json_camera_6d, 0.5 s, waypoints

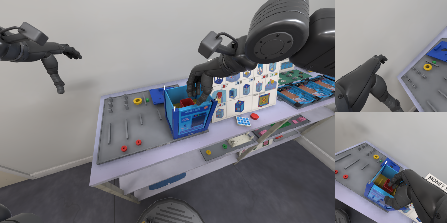R 90 -47 368, -12 73 67, -37 -66 66, 30, tips 15 24 124, 21 69 126, 4 69 125, -12 70 122, -28 72 109. L -327 -128 389, 1 47 88, 6 88 -47, 96, tips 15 33 109, 21 -127 109, 4 -128 111, -12 -128 107, -30 -123 86. Base. Head 12 38. Camera 470, -3 -68 -73
{"right": {"position": [0.090, -0.047, 0.368], "rotation": [-0.922, 0.172, -0.348, -0.370, -0.658, 0.655], "gripper": 0.030, "thumb": [0.015, 0.024, 0.124], "index": [0.021, 0.069, 0.126], "middle": [0.004, 0.069, 0.125], "ring": [-0.012, 0.070, 0.122], "little": [-0.028, 0.072, 0.109]}, "left": {"position": [-0.327, -0.128, 0.389], "rotation": [0.998, -0.056, 0.021, 0.059, 0.878, -0.474], "gripper": 0.096, "thumb": [0.015, 0.033, 0.109], "index": [0.021, -0.127, 0.109], "middle": [0.004, -0.128, 0.111], "ring": [-0.012, -0.128, 0.107], "little": [-0.030, -0.123, 0.086]}, "base": [0.000, 0.000, 0.000], "head": [0.202, 0.663]}

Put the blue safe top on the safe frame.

{"right": {"position": [0.089, -0.063, 0.352], "rotation": [-0.921, 0.172, -0.348, -0.371, -0.658, 0.656], "gripper": 0.030, "thumb": [0.015, 0.024, 0.124], "index": [0.021, 0.070, 0.126], "middle": [0.004, 0.069, 0.125], "ring": [-0.012, 0.070, 0.122], "little": [-0.028, 0.072, 0.109]}, "left": {"position": [-0.326, -0.128, 0.389], "rotation": [0.998, -0.056, 0.021, 0.059, 0.878, -0.474], "gripper": 0.096, "thumb": [0.015, 0.034, 0.108], "index": [0.021, -0.128, 0.109], "middle": [0.004, -0.128, 0.111], "ring": [-0.012, -0.128, 0.107], "little": [-0.030, -0.123, 0.085]}, "base": [0.000, 0.000, 0.000], "head": [0.201, 0.663]}
